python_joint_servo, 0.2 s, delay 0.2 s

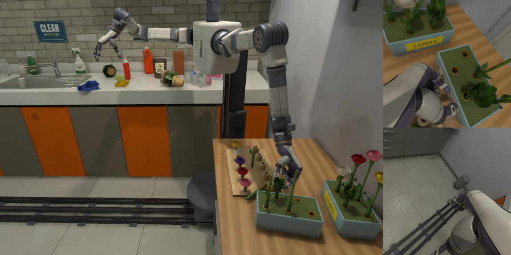R joints 91 30 -70 95 -120 93 -121, 617 -96 440, 0 0 -100, 100 0 0, 96, tips 15 -12 123, 21 106 124, 4 106 125, -13 107 122, -28 104 102. L joints -26 106 -69 92 -27 -29 -77, 162 772 98, 71 25 -66, 62 -65 43, 11, tips 16 -29 123, 15 -65 125, 6 -44 74, -10 -40 65, -21 -39 59. Torso joints 866. Camera 708 1282 670, -33 -83 -45, -92 38 -2
right.servo_j([1.597, 0.517, -1.218, 1.661, -2.097, 1.628, -2.110])
right.gripper.move(0.096)
right.move_thumb(0.015, -0.012, 0.123)
right.move_index(0.021, 0.106, 0.124)
right.move_middle(0.004, 0.106, 0.125)
right.move_ring(-0.013, 0.107, 0.122)
right.move_little(-0.028, 0.104, 0.102)
left.servo_j([-0.460, 1.847, -1.210, 1.612, -0.472, -0.509, -1.337])
left.gripper.move(0.011)
left.move_thumb(0.016, -0.029, 0.123)
left.move_index(0.015, -0.065, 0.125)
left.move_middle(0.006, -0.044, 0.074)
left.move_ring(-0.010, -0.040, 0.065)
left.move_little(-0.021, -0.039, 0.059)
torso.move(0.866)

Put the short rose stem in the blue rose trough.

left.servo_j([-0.310, 1.880, -1.273, 1.602, -0.519, -0.241, -1.087])
left.gripper.move(0.000)
left.move_thumb(0.015, -0.040, 0.121)
left.move_index(0.017, -0.054, 0.122)
left.move_middle(0.006, -0.044, 0.070)
left.move_ring(-0.010, -0.040, 0.062)
left.move_little(-0.020, -0.040, 0.055)
